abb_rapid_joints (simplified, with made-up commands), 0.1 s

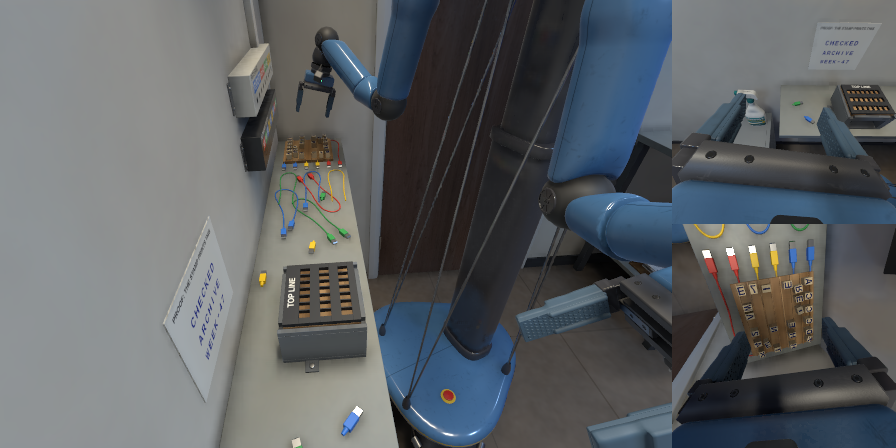R joints 79 7 113 14 -111 34, 206 -604 173, 25 -9 -96, 92 -28 27, 94. L joints 67 2 119 67 -101 109, 402 455 292, 84 -33 -42, -43 -89 -16, 94. Torso joints 803. Base. Camera 620 515 552, -32 -74 -59, -91 42 -3
T_ROB_R: MoveAbsJ [79.3,7.0,112.8,14.4,-111.2,34.1], v10, fine, tool0;
T_ROB_R: g_MoveTo 94.0;
T_ROB_L: MoveAbsJ [66.9,1.8,119.0,67.4,-101.0,108.9], v10, fine, tool0;
T_ROB_L: g_MoveTo 94.0;
Set_torso [803.4];
Set_base [0.0,0.0,0.0];

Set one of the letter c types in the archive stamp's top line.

T_ROB_R: MoveAbsJ [76.6,8.4,108.9,12.7,-109.7,22.2], v200, fine, tool0;
T_ROB_R: g_MoveTo 54.0;
T_ROB_L: MoveAbsJ [66.8,1.8,119.0,67.4,-101.0,108.9], v10, fine, tool0;
Set_base [0.0,-0.1,0.0];
